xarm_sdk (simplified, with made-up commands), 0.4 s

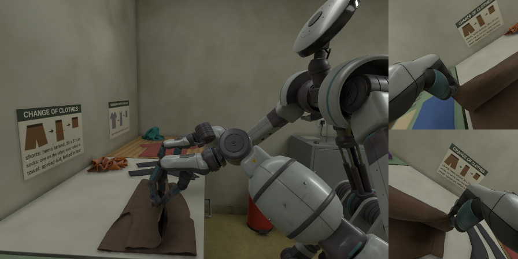R 723 -121 952, 40 0 -92, 92 0 40, 0, tips 22 42 153, 29 61 154, 5 58 153. L 645 300 1004, 41 0 -91, -91 0 -41, 0, tips 22 -48 153, 30 -59 154, 8 -64 155. Base. Camera 531 865 1291, 5 -99 -16, -100 -5 2
right.set_servo_cartesian([722.7, -121.4, 951.8, 156.5, 0.0, 89.8])
right.set_gripper_position(0)
right.move_thumb(21.6, 42.1, 152.6)
right.move_index(29.5, 61.5, 154.5)
right.move_middle(4.5, 57.9, 153.0)
left.set_servo_cartesian([645.1, 300.2, 1003.7, -155.9, 0.1, -90.3])
left.set_gripper_position(0)
left.move_thumb(21.6, -48.4, 152.6)
left.move_index(29.8, -59.3, 153.7)
left.move_middle(7.6, -63.6, 154.6)
base.move(0.0, 0.0, 0.0)

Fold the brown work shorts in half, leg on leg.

right.set_servo_cartesian([751.4, -122.2, 980.3, 161.1, 0.0, 89.8])
right.move_thumb(25.7, 77.4, 137.7)
right.move_index(28.4, 36.9, 142.0)
right.move_middle(6.8, 49.2, 148.0)
left.set_servo_cartesian([687.2, 299.2, 1044.6, -160.6, -0.2, -90.6])
left.set_gripper_position(3)
left.move_thumb(26.2, -82.1, 137.3)
left.move_index(28.3, -37.8, 142.5)
left.move_middle(7.2, -51.2, 147.9)
base.move(0.1, 0.0, 0.0)
